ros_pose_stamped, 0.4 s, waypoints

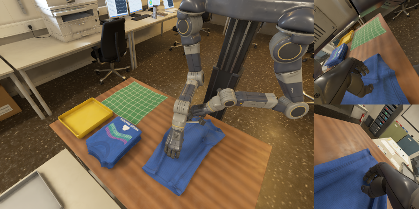R 463 21 816, 2 1 -100, 92 38 2, 12, tips 15 33 125, 21 61 126, 4 60 126, -12 60 121, -28 62 109. L 233 -6 852, 0 -1 -100, -36 93 -1, 34, tips 15 -23 124, 21 -71 125, 4 -71 125, -12 -71 122, -27 -73 109. Base. Camera 834 195 1514, -57 -46 -68, -63 77 1
right_pose: {position: {x: 0.4628, y: 0.0213, z: 0.8163}, orientation: {x: 0.555, y: 0.832, z: 0.010, w: 0.005}}
right_gripper: {position: 0.0118}
right_thumb: {thumb_x: 0.0150, thumb_y: 0.0335, thumb_z: 0.1246}
right_index: {index_x: 0.0213, index_y: 0.0611, index_z: 0.1255}
right_middle: {middle_x: 0.0042, middle_y: 0.0595, middle_z: 0.1256}
right_ring: {ring_x: -0.0123, ring_y: 0.0602, ring_z: 0.1215}
right_little: {little_x: -0.0278, little_y: 0.0619, little_z: 0.1091}
left_pose: {position: {x: 0.2326, y: -0.0062, z: 0.8525}, orientation: {x: 0.185, y: -0.983, z: 0.007, w: 0.001}}
left_gripper: {position: 0.0336}
left_thumb: {thumb_x: 0.0146, thumb_y: -0.0226, thumb_z: 0.1243}
left_index: {index_x: 0.0210, index_y: -0.0713, index_z: 0.1249}
left_middle: {middle_x: 0.0039, middle_y: -0.0713, middle_z: 0.1252}
left_ring: {ring_x: -0.0125, ring_y: -0.0715, ring_z: 0.1217}
left_little: {little_x: -0.0272, little_y: -0.0731, little_z: 0.1094}
base: {forward: 0.0000, left: 0.0000, turn_left: 0.000}

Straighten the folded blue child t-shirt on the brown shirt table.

right_pose: {position: {x: 0.4612, y: 0.0203, z: 0.8118}, orientation: {x: 0.554, y: 0.832, z: 0.007, w: 0.004}}
right_gripper: {position: 0.0225}
right_thumb: {thumb_x: 0.0157, thumb_y: 0.0248, thumb_z: 0.1262}
right_index: {index_x: 0.0211, index_y: 0.0607, index_z: 0.1257}
right_middle: {middle_x: 0.0040, middle_y: 0.0617, middle_z: 0.1258}
right_ring: {ring_x: -0.0124, ring_y: 0.0611, ring_z: 0.1215}
right_little: {little_x: -0.0277, little_y: 0.0624, little_z: 0.1092}
left_pose: {position: {x: 0.2371, y: -0.0127, z: 0.8359}, orientation: {x: 0.136, y: -0.991, z: -0.005, w: 0.001}}
left_gripper: {position: 0.0335}
left_thumb: {thumb_x: 0.0147, thumb_y: -0.0223, thumb_z: 0.1244}
left_index: {index_x: 0.0210, index_y: -0.0714, index_z: 0.1249}
left_middle: {middle_x: 0.0040, middle_y: -0.0706, middle_z: 0.1251}
left_ring: {ring_x: -0.0124, ring_y: -0.0709, ring_z: 0.1216}
left_little: {little_x: -0.0271, little_y: -0.0727, little_z: 0.1094}
base: {forward: 0.0001, left: 0.0001, turn_left: 0.000}
